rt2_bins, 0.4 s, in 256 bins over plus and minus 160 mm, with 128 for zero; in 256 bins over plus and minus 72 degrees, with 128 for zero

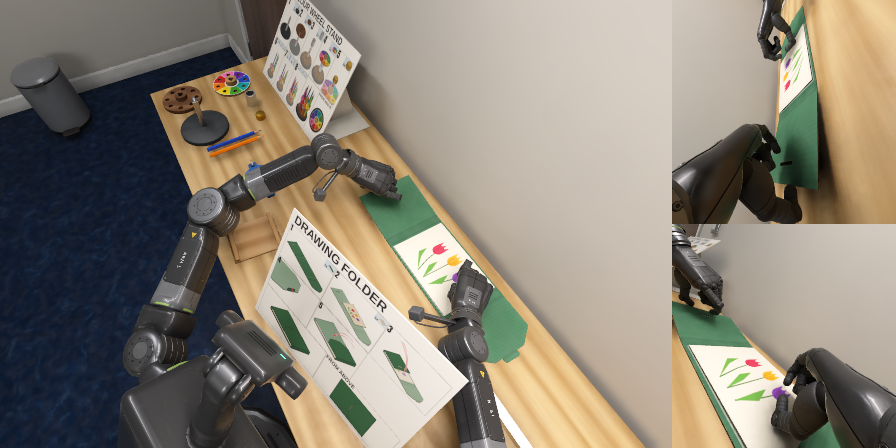R 764 -69 19, 41 38 -83, 80 29 53, 5, tips 18 33 106, 18 62 108, 6 43 74, -10 40 66, -21 39 60. L 810 229 28, 51 5 -86, -28 95 -11, 31, tips 17 -15 108, 16 -78 107, 6 -43 74, -10 -40 66, -21 -39 60. Base. Camera 296 -208 885, 34 43 -84, 76 -64 -2

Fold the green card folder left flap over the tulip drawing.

0 128 128 128 128 128 128 215 128 128 126 128 128 128 128 128 128 128 128 128 128 128 128 126 118 155 126 128 128 177 127 127 128 128 128 128 128 128 128 128 128 128 128 128 128 128 128 128
